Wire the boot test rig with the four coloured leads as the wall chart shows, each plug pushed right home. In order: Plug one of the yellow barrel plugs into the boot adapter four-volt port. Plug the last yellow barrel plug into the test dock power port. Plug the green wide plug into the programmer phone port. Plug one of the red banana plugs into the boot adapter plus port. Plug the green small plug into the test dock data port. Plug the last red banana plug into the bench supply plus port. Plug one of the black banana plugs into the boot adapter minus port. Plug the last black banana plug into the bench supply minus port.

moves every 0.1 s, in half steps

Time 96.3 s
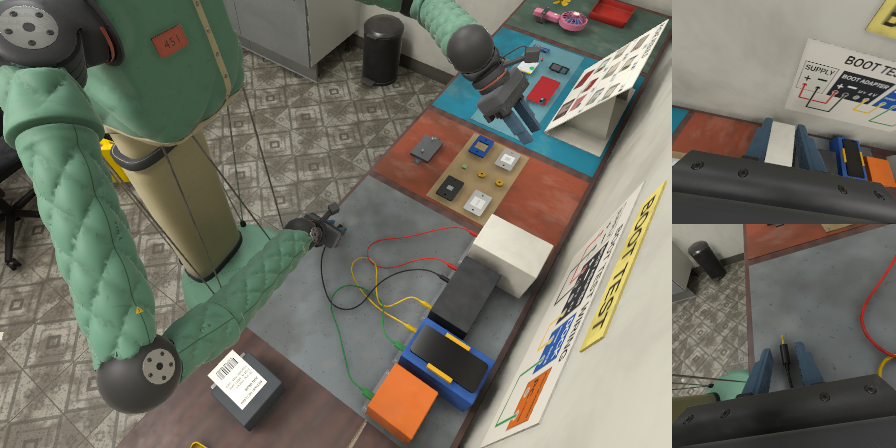C557 R500765424543570557579501439033e422667296 L599659410565559452441500419032e552663556

hold
hold
R496498501500502500468
hold
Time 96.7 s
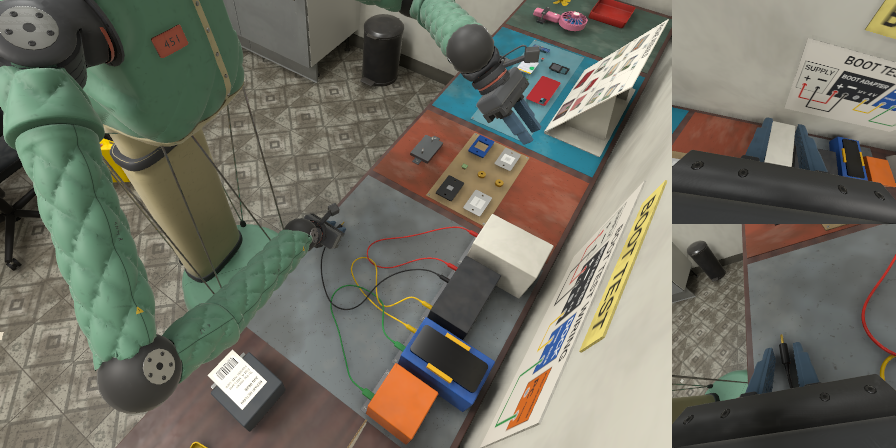C557 R499765424544570557579501439015e421668296 L599659410565559452441500419032e552663556

hold
R498498498
R498498498
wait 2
R500484500
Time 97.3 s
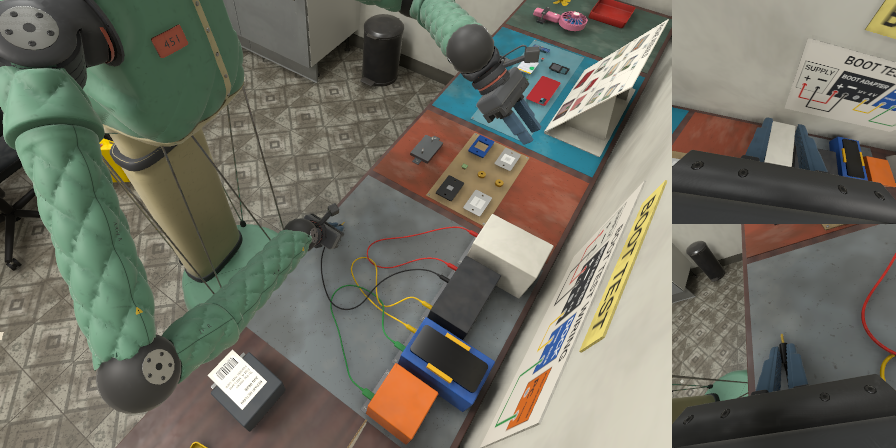C557 R499765424544570557579501439010e421668296 L599659410565559452441500419032e552663556

R506468499
R526450496500510500500
R550440494500522500500e498504502
R575440491500540498500e482542515
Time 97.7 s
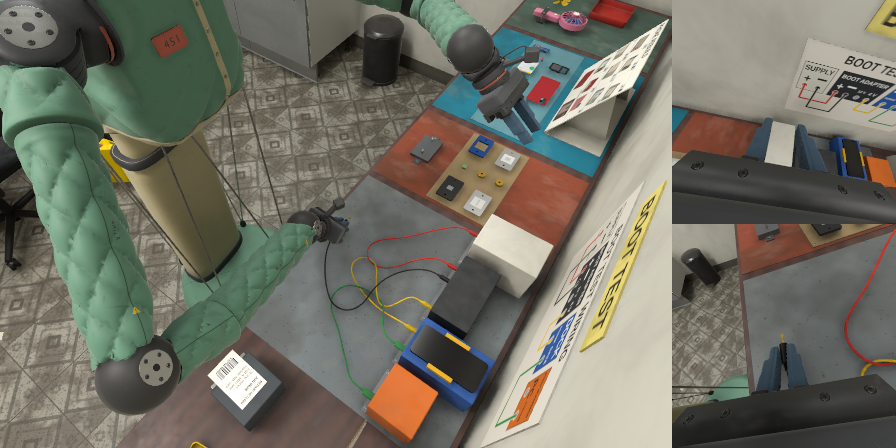C557 R506756424548570553574501433010e421666295 L599659410565559452441500419032e552663556

R589450486500554498500e479574532
R596462481500562498500e485590549
R598472479500564498500e505584560
R604478480499564496500e527578571
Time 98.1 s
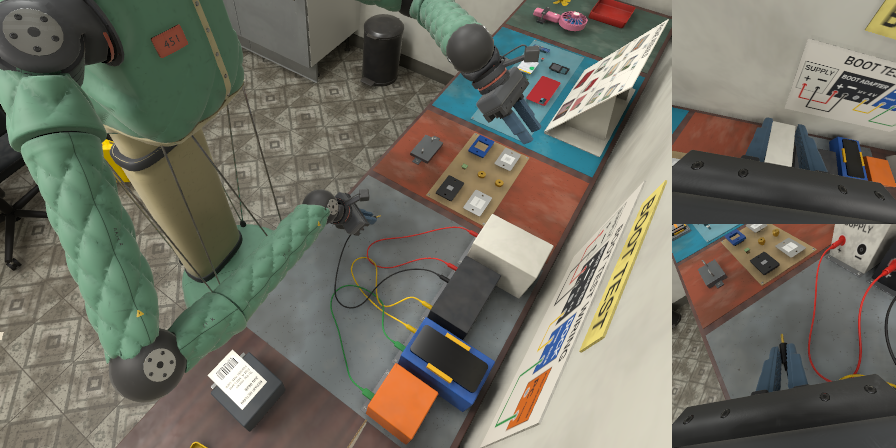C557 R526748420565570530541501409010e419682304 L599659410565559452441500419032e552663556

R610484477499564496500e544572578
R616490476500564498500e560566586
R615494474498564498500
R615500472498564498500
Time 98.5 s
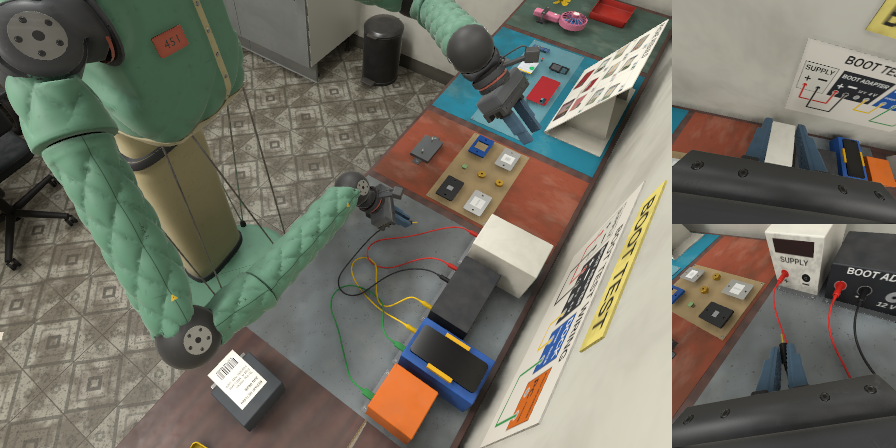C557 R550746415572569497496500400010e430695321 L599659410565559452441500419032e552663556

R609508473500564498500
R599514473500560498500
R587520473500556500500
R567524476498542500500
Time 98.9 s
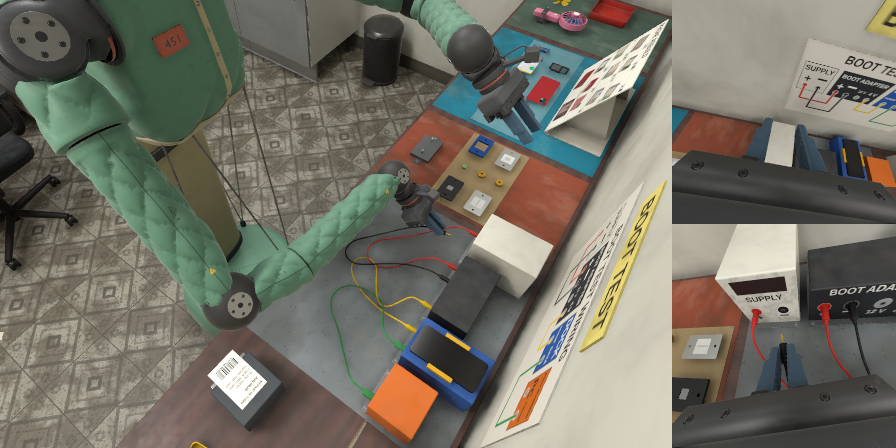C557 R573750410564570467454501411010e444702342 L599659410565559452441500419032e552663556

R547524479498530500500
R530520483500518500500
R519514489500508498500
R507508493
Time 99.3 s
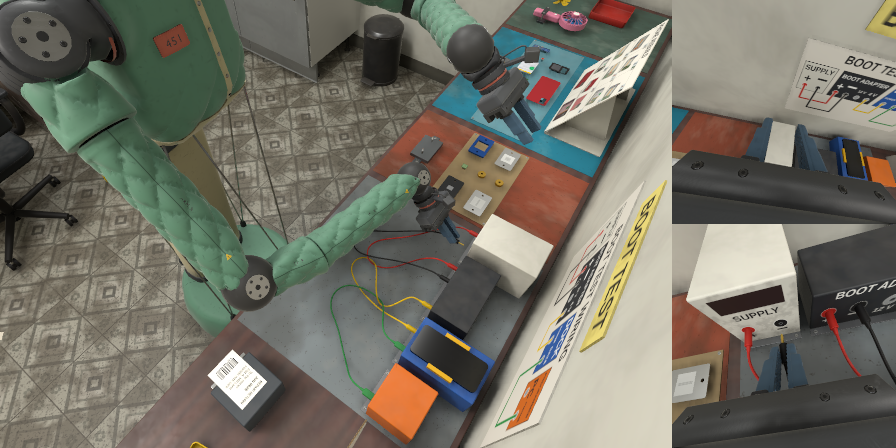C557 R581755406558569458441500419010e450704350 L599659410565559452441500419032e552663556

R502502498500502500500
hold
hold
R503496493
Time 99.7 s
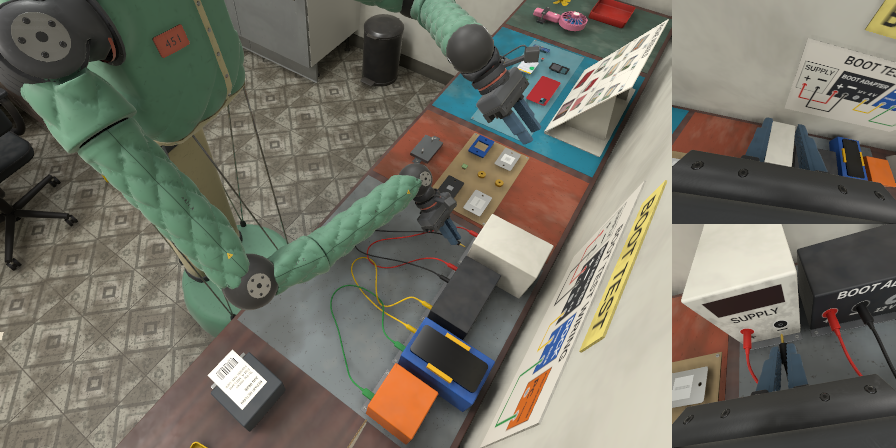C557 R581756406558570457441500420010e451704351 L599659410565559452441500419032e552663556

R508496489
R508496489
R507496493
R507496493
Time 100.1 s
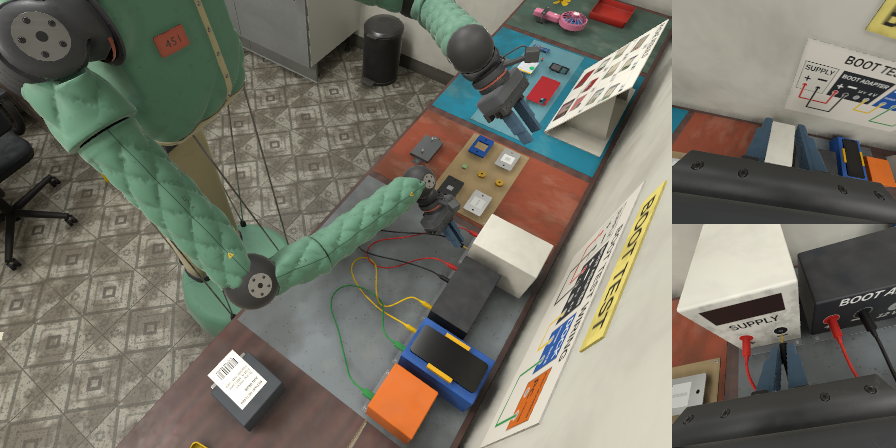C557 R583755404558570457440500420010e451703351 L599659410565559452441500419032e552663556

R507496493
R507496493
R509496493
R509496491
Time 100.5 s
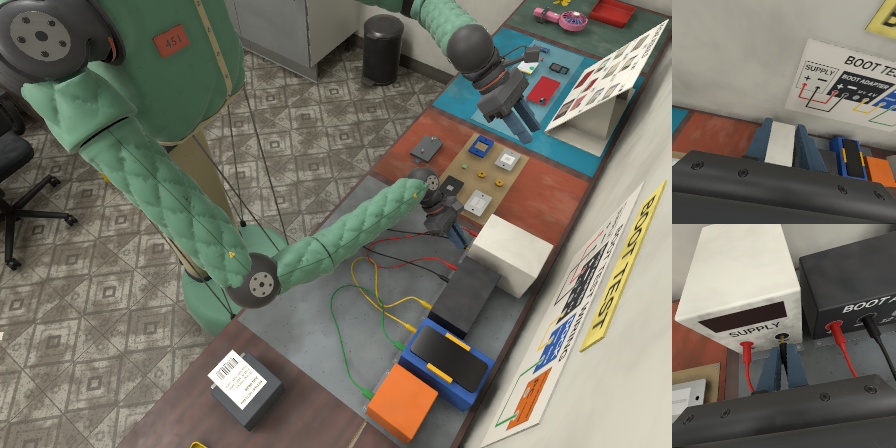C557 R585755402557570457440500420010e452702351 L599659410565559452441500419032e552663556

R511496490
R511496490
R513496490
R512496488
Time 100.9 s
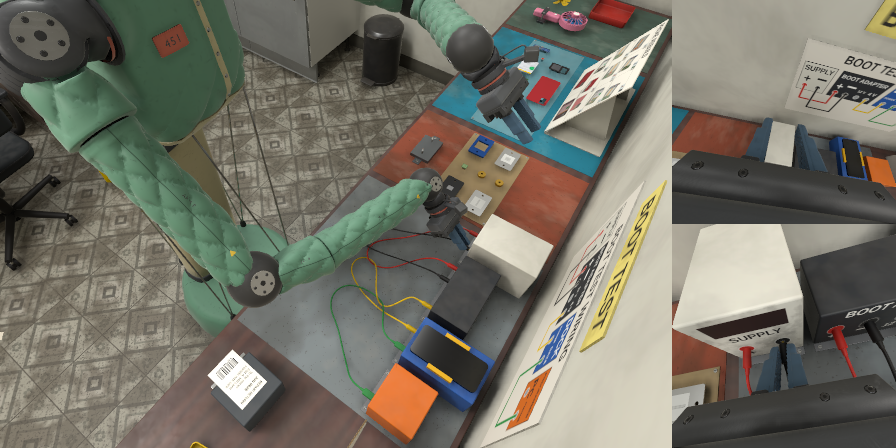C557 R587755401557570457440499420010e453701351 L599659410565559452441500419032e552663556

R514496488
hold
hold
R503496495
R500496498
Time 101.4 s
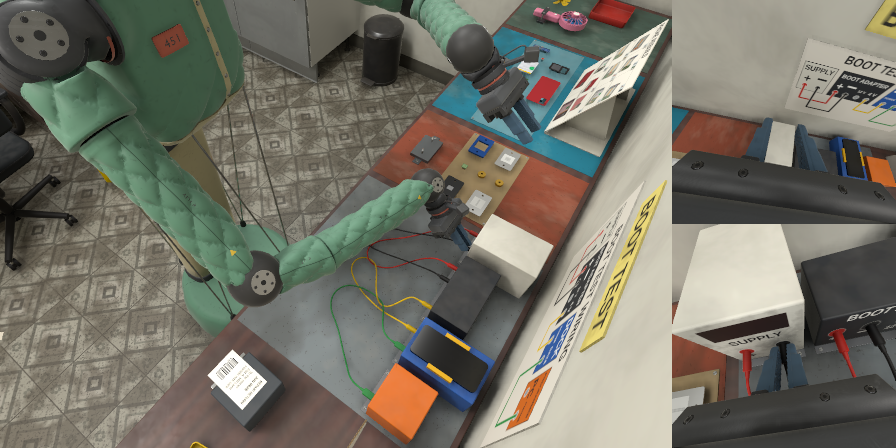C557 R588755401557570457440500420010e454701351 L599659410565559452441500419032e552663556

R498496500
hold
R496496501
hold
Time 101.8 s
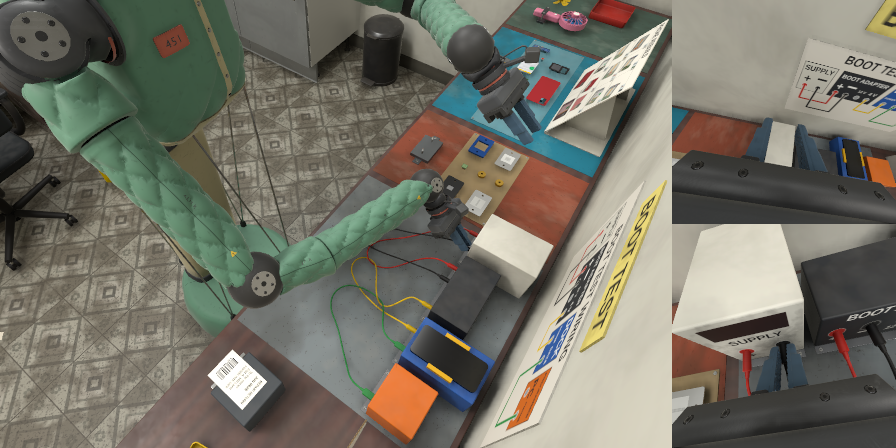C557 R588755401558570457440500420010e453701351 L599659410565559452441500419032e552663556

hold
hold
R498496500500500500522
hold
hold
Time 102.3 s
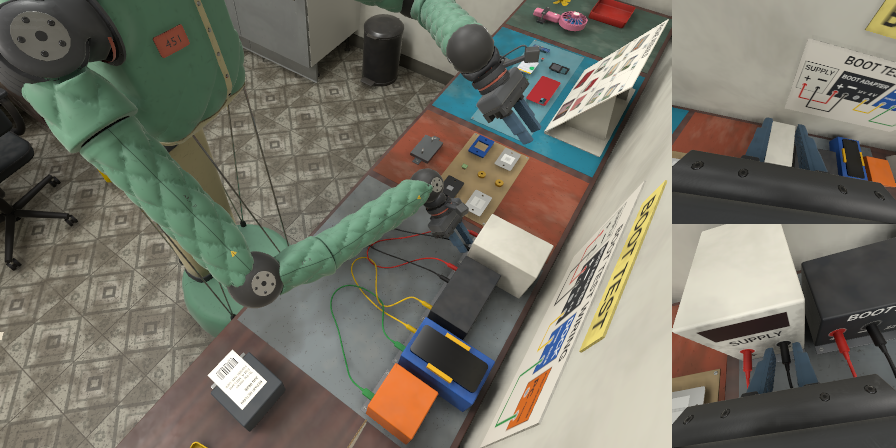C557 R588755401558570457440500420032e454701351 L599659410565559452441500419032e552663556

hold
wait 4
R496496499
hold
hold
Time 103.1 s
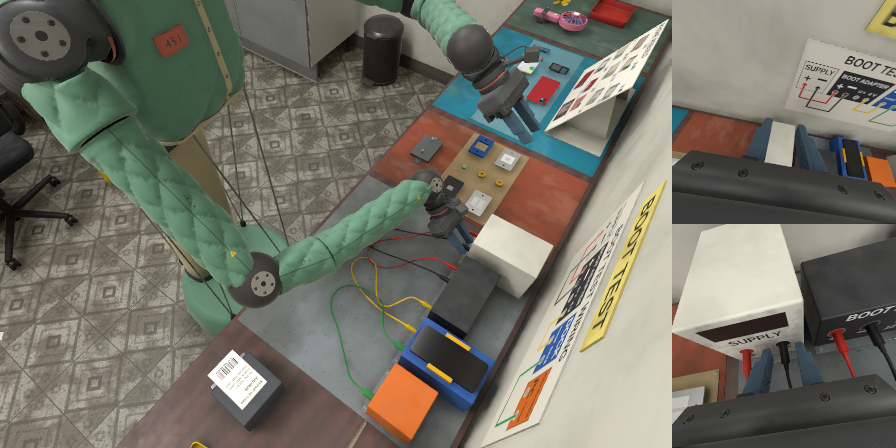C557 R587755401558570457440500420032e453701351 L599659410565559452441500419032e552663556

hold
R492484503
R485468508
R472444518
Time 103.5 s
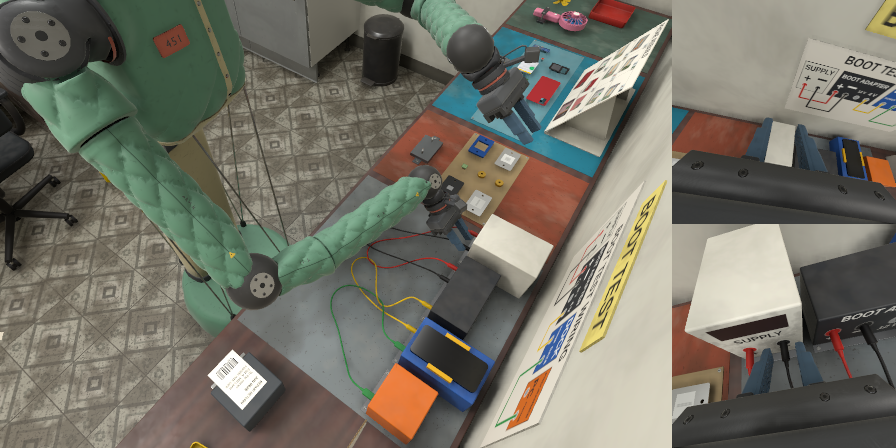C557 R586751402558570457440500420032e453701350 L599659410565559452441500419032e552663556

R460424528
R449410536
R442404541
R442410541500500500500
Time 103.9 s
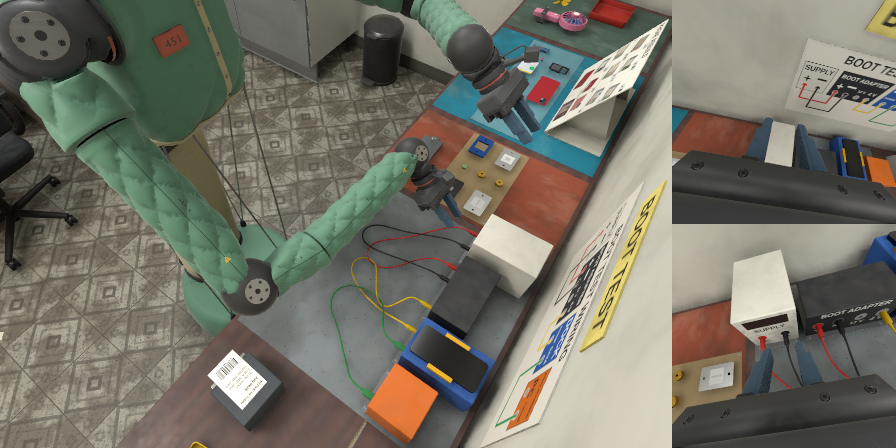C557 R575733410558570458441500419032e452700346 L599659410565559452441500419032e552663556

R447422536
R460444526
R474466516
R487484508
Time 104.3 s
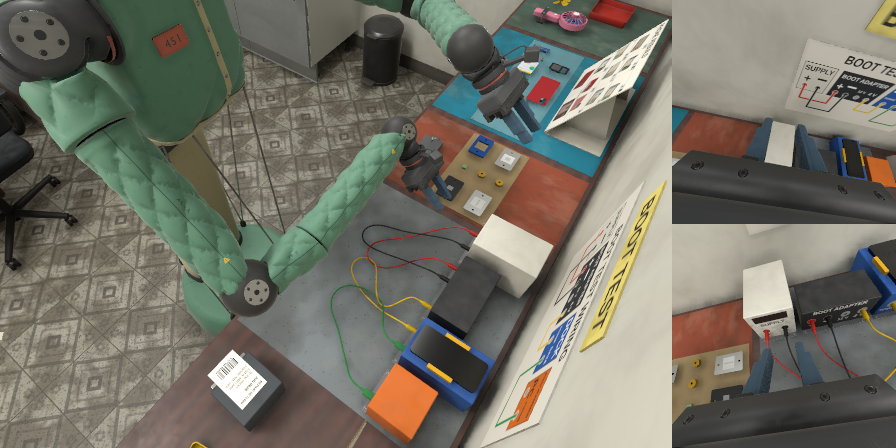C557 R567723415558570458441500419032e452699345 L599659410565559452441500419032e552663556

hold
hold
hold
hold
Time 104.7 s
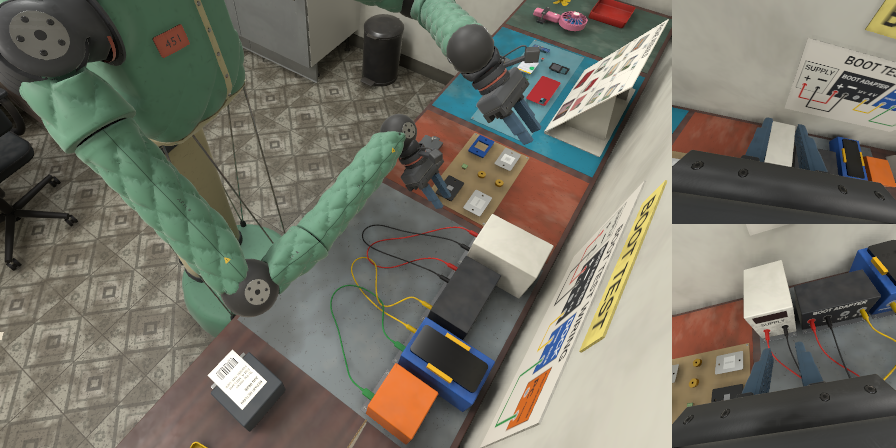C557 R567723415558570457441500419032e452699346 L599659410565559452441500419032e552663556

hold
hold
hold
hold
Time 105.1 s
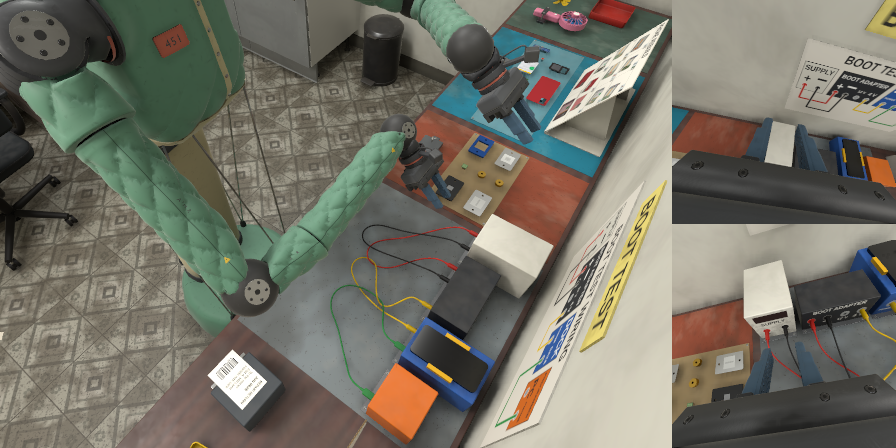C557 R567723416558570457441500419032e452699346 L599659410565559452441500419032e552663556

done
